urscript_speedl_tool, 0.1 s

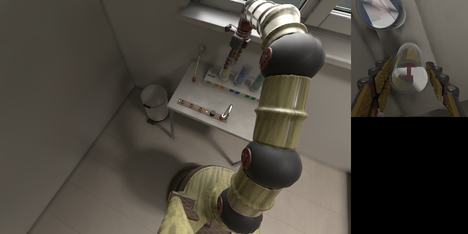R 311 622 639, 0 100 -1, -70 -1 -71, 56. Base. Camera 1504, 0 90 43, 100 0 0

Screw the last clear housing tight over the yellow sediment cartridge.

speedl(in_tool([0.000, 0.000, 0.000, 0.00, 0.00, 0.00]), a=5)
rq_move(125)
set_base([0.000, 0.000, 0.00])
